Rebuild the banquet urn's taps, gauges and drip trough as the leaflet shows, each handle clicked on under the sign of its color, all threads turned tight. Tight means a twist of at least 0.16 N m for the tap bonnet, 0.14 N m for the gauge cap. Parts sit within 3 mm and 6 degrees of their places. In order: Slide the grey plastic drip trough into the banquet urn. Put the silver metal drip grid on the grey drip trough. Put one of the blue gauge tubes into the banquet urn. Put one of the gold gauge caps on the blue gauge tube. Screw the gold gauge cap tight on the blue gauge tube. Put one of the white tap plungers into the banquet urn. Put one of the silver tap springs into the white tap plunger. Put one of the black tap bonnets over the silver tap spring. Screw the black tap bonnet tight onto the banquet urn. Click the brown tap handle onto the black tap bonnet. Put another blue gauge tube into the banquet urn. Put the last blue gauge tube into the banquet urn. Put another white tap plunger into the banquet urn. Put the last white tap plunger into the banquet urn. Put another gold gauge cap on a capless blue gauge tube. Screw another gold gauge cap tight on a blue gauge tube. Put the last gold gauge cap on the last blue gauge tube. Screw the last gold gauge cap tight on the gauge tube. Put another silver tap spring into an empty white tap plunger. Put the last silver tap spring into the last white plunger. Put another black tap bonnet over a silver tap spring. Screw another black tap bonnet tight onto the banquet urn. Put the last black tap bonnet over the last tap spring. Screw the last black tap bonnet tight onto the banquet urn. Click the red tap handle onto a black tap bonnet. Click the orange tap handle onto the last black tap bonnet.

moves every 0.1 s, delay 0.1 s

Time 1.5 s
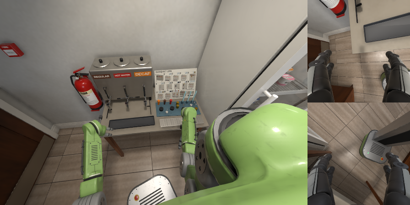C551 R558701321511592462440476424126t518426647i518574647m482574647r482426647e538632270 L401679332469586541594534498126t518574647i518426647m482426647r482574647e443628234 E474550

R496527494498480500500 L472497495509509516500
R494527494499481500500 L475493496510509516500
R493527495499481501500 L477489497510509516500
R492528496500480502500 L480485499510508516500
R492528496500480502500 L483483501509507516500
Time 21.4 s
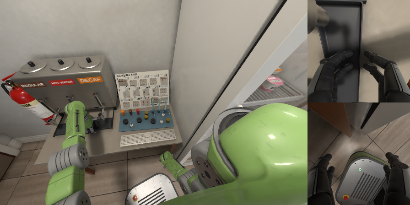C551 R529769297514599504579491440126t518426647i518574647m482574647r482426647e540644255 L387683338500600500516500401027t518519646i518477647m482477647r482520646e422609270 E474550

L505477476t500505500i500499500m500499500r500505500
L510479465500501500500t500510501i500493500m500493500r500509501
L517483462500502501500t500509500i500493500r500509500
L527490474502507503500t500505500m500495500
L535496490503512505500e523513476
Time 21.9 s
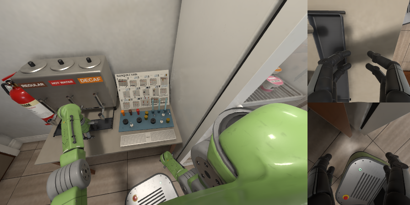C551 R529769298514599504579491440126t518426647i518574647m482574647r482426647e540644255 L392673324498600502513502401040t518528647i518472647m482472647r482527647e428611256 E474550

Re500500499 L537499499503516506500r500501500e522515481
L537499501504517506500
L536498500505516506500
L536499499505516507500
L536499499505517507500
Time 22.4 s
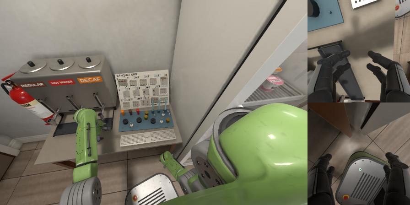C551 R529769297514599504579491440126t518426647i518574647m482574647r482426647e539644255 L411672324488599512485510402041t518529646i518471647m482471647r482529646e439617244 E474550

L536498500505517507500
L536499500506516506500
L536499500506516506500
L535499499505517507500
L535498499505517507500
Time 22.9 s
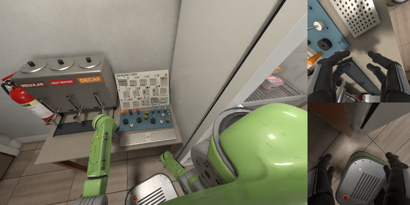C551 R529769298514599504579491440126t518426647i518574647m482574647r482426647e539644255 L429671325481595526455515412041t518529646i518471647m482471647r482529646e446622233 E474550

L535499499506517507500
L536499500506517507500
L536499500505516506500
L535499500505516506500
L534499500506517507500
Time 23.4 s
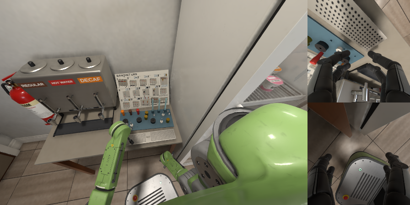C551 R529769298514599504579491440126t518426647i518574647m482574647r482426647e539644255 L448670326479589541429515431041t518529646i518471647m482471647r482529646e449625225 E474550

L535499499506517507500
L535498500506517507500
L535499500505517507500
L535500500505517506500
L535499500505516506500
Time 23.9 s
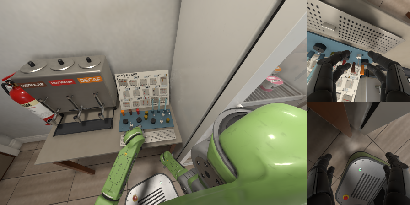C551 R529769298514599504579491440126t518426647i518574647m482574647r482426647e539644256 L466670327482582555410509457041t518529646i518471647m482471647r482529646e449627221 E474550

L533499500505516506500
L531498500505515506500
L526499500505512505500
L523499500504509503500
L518499499502506502500
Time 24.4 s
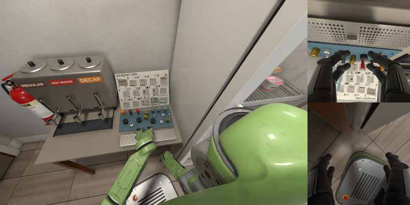C551 R529769298514599504579491440126t518426647i518574647m482574647r482426647e539644255 L482669328489575565402501482041t518529646i518471647m482471647r482529646e450629221 E474550

L513499499
L507499500500502500500
L503500500500501500500
L500500499
hold
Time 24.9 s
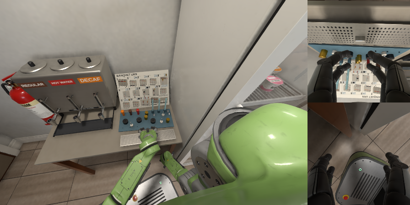C551 R529769298514599504579491440126t518426647i518574647m482574647r482426647e539644255 L487669328491574566401500486041t518529646i518471647m482471647r482529646e451629222 E474550

hold
hold
L499507498
L499515496500499500500
L499520496
L500520497
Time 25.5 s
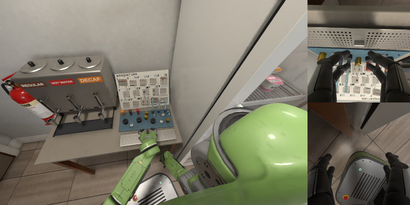C551 R529769298514599504579491440126t518426647i518574647m482574647r482426647e539644255 L487673327490574566401500485041t518529646i518471647m482471647r482529646e450629221 E474550

L499517499
L500512499
hold
L500501499
Lt500497500i500503500m500503500r500498500
Lt500492500i500508500m500509500r500492500
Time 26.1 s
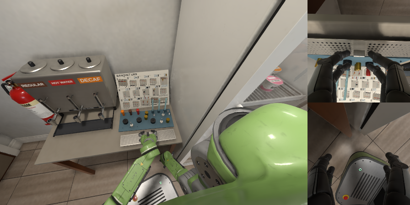C551 R529769298514599504579491440126t518426647i518574647m482574647r482426647e539644256 L487679327490574566401500485041t518529646i518472647m482471647r482529646e450631221 E474550

Lt500488500i500512500m500512500r500488500
Lt500488500i500512500m500512500r500488500
Lt500496499i500506498m500507498r500494498
Lt500489495i500516493m500516493r500486494
Lt500481491i500528486m500524487r500477488
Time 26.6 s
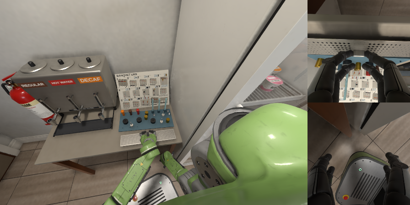C551 R529769298514599504579491440126t518426647i518574647m482574647r482426647e539644256 L487679327490574566401500485024t518520647i518480647m482485646r482516645e450631221 E474550

Lt500479490i500530485m500523487r500477488
L500499499t500477490i500532485m500517491r500482491
L500493499
L500486499t500480492i500528488m500513494r500487494
L500482500t500483493i500525490m500510496r500490496
